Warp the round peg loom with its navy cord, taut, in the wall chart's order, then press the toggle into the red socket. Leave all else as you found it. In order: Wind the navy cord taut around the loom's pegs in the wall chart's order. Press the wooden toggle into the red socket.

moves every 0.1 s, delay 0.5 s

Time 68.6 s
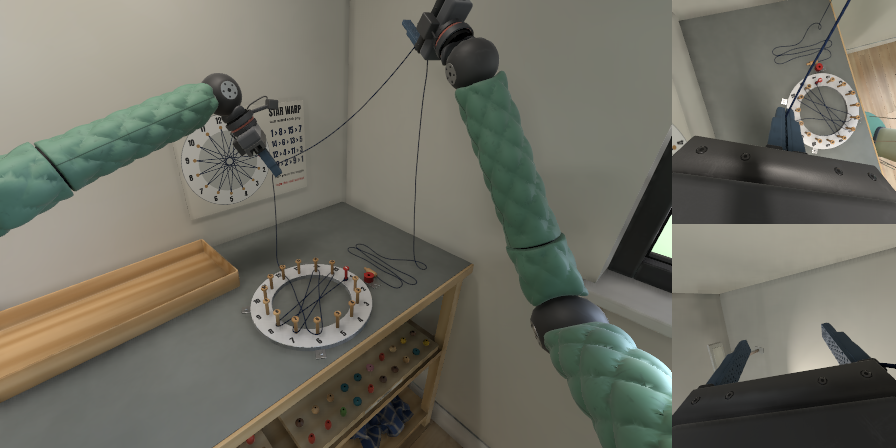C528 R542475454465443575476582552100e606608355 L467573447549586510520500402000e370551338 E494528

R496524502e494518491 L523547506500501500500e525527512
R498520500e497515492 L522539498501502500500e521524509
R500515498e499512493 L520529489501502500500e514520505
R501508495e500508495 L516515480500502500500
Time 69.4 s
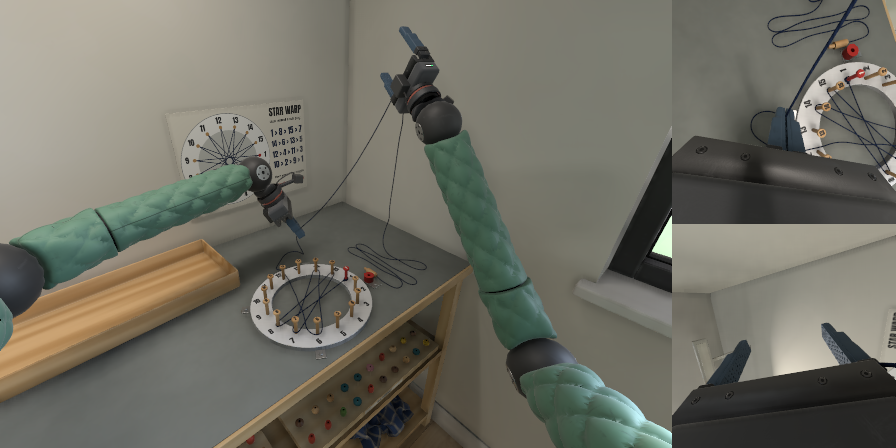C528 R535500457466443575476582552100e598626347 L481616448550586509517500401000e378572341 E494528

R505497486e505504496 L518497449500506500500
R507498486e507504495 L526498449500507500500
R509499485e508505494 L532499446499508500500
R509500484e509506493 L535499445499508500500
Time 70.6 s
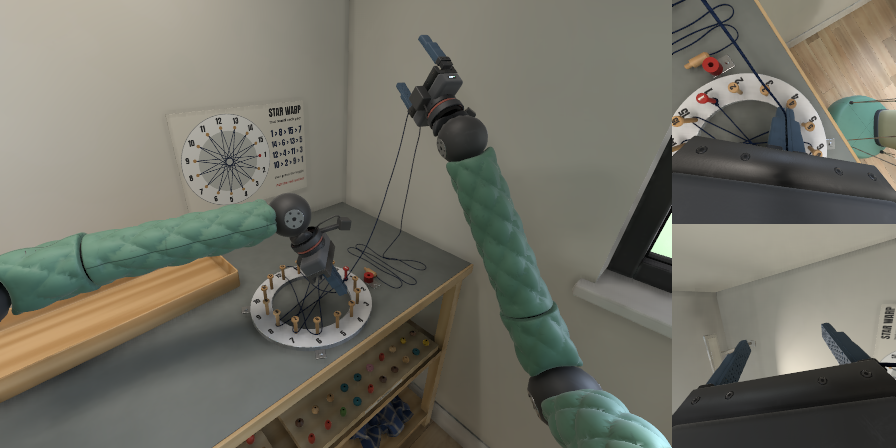C528 R543503442466443575476582552100e607634339 L511617389550586496490501400000e369574337 E494528

R489514490e489516491 L486516489
R487511491e487513493 L476508484
R487506493e487510496 L470501481500499500500
R489499496e489504501 L473492484
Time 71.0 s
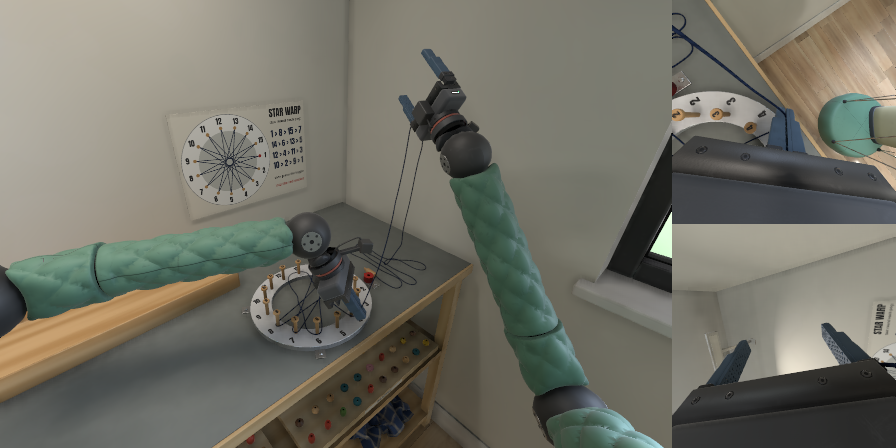C528 R543511438466443575476582551100e607640334 L517625379549587493485500401000e372578338 E494528

R491494500e491498506 L481484490
R494488505e493492510 L489474496500500500500
R498485509e496488513 L494469503500499500500
R500482513e498484515 L492475512500498500500
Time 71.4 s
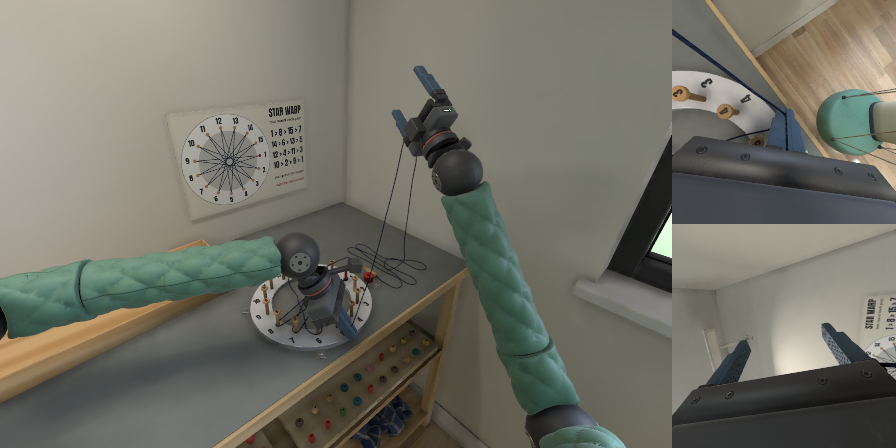C528 R539516434466443575476582552100e602646331 L509629373550586493485500401000e364581332 E494528

R501482517e499482515 L488487521500497500500
R502481520e501480515 L487493529500496500500
R504482521e504479515 L491496533500496500500
R508483521e506479514 L504497531
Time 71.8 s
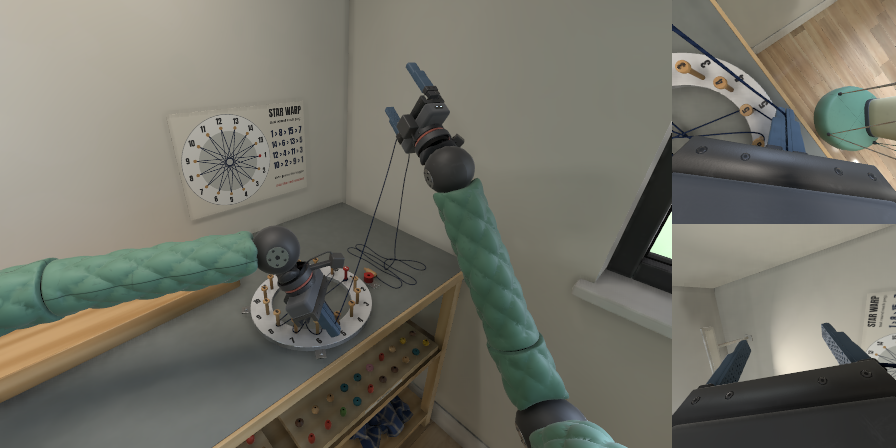C528 R536512437466443574476582552100e600643335 L503620371550586493486500401000e359575329 E494528

R512483521e508479512 L518498527
R513484519e510479510 L528500522
R513486516e510481509 L532503517
R511489512e509486506 L529504512
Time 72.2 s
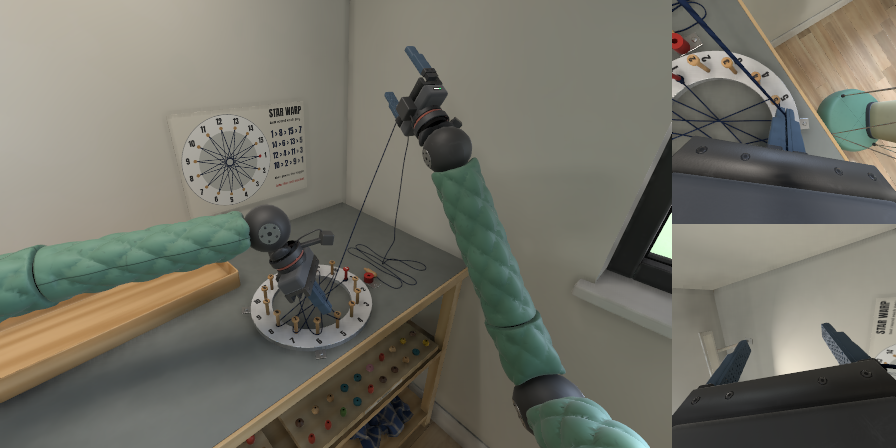C528 R537505446465443574476582552100e601635341 L498616383550586496492500400000e358574329 E494528

R507492509e506490504 L523504509501500500500
R503494503e503494502 L512501506
Re500498501
R499498499 L501496503
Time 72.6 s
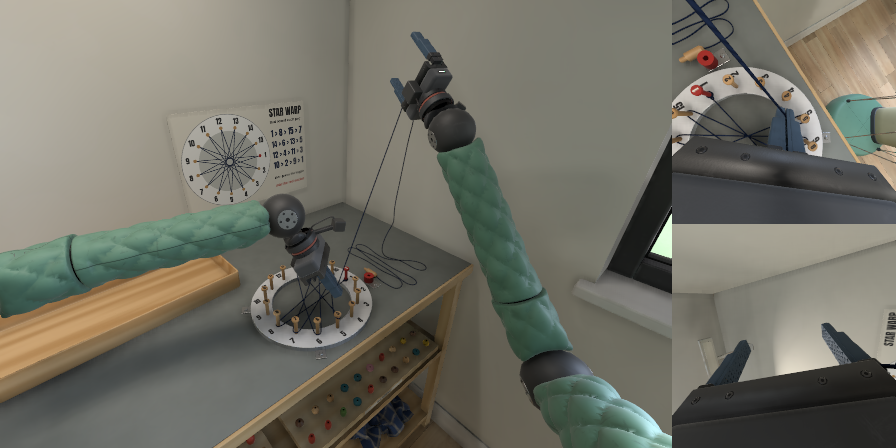C528 R542499454466443574475582552100e605626345 L508617393550586495492500400000e369574336 E494527

hold
hold
hold
R501499499
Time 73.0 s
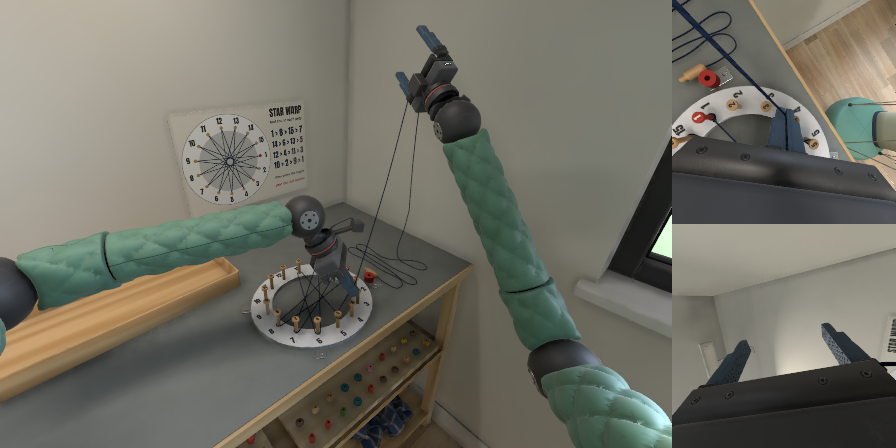C528 R544497457466443574476582552100e607623347 L514619395550587495491499400000e375575340 E494528

hold
R501499499
hold
hold
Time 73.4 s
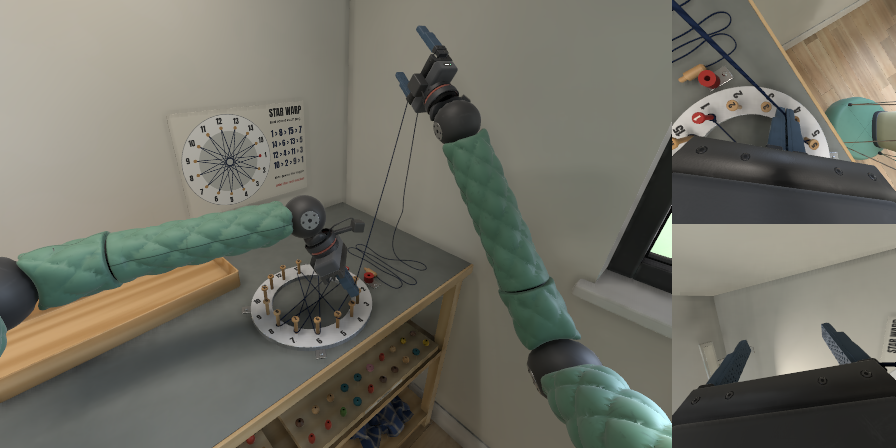C528 R544497457466443575476582552100e607623347 L514619395549587495491499400001e375575340 E494528

hold
hold
hold
R501494501 L498492498
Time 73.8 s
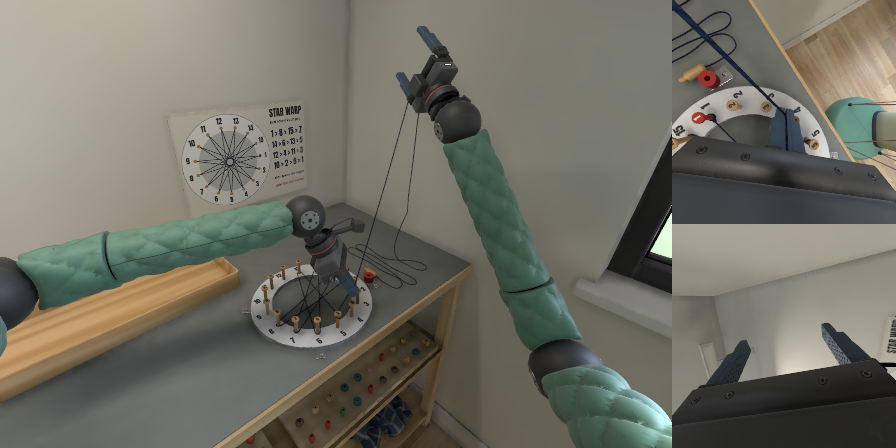C528 R544498458466443575476582552100e607623347 L514619395549587495491499400001e375575340 E494528

R503490503501499500500 L495489493502501499500
R503487503 L493489489
R503488504 L494492487
R502488503 L494495490
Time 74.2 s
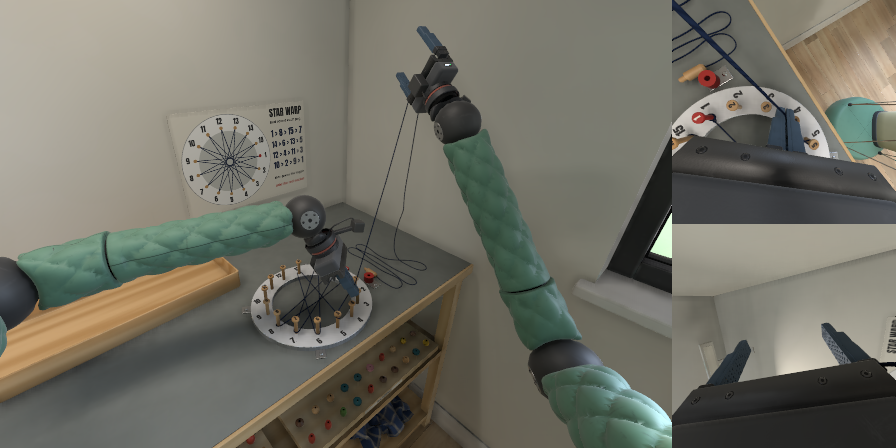C528 R544498458466443575476582552100e607623347 L514619395549587495491499400001e375575340 E494528

R501489503 L496497495500500500520
R500493501
L499499498
R500498499
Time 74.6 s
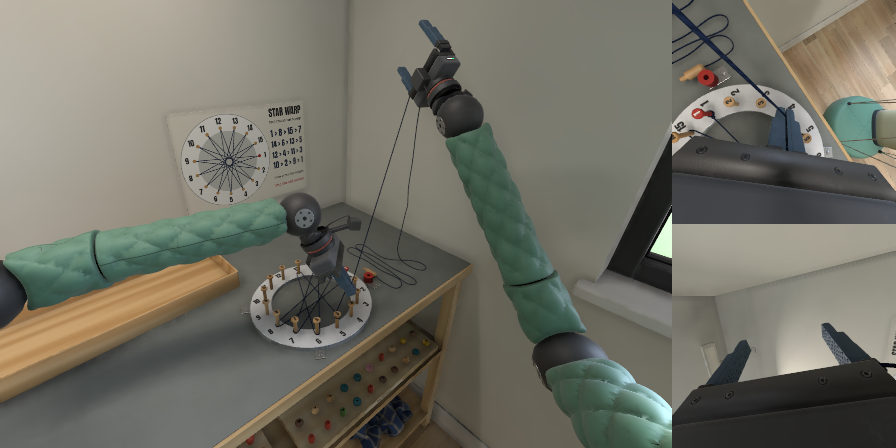C528 R546494460465442574475582552100e609619348 L512616391550587496491500400000e371573338 E494528

L499496499500500500530
R500494500 L499487503
R501491502 L499475507
R502490502 L499463511
